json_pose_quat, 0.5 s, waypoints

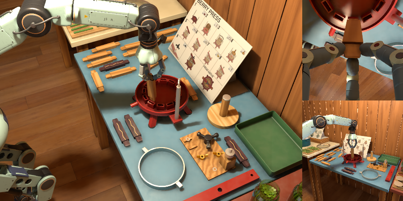R 517 -401 234, 0 0 -100, -30 -95 0, 16, tips 0 -20 146, 16 10 145, -8 5 142. Base. Camera -114 -1126 1136, 45 51 -73, 74 -67 -1
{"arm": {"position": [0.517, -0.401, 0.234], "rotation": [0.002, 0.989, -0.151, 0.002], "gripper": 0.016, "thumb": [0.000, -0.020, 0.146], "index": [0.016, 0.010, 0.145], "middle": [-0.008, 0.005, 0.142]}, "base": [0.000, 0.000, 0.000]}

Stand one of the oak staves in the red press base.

{"arm": {"position": [0.521, -0.402, 0.234], "rotation": [0.003, 0.990, -0.143, 0.003], "gripper": 0.002, "thumb": [0.000, -0.012, 0.143], "index": [0.010, 0.001, 0.141]}}
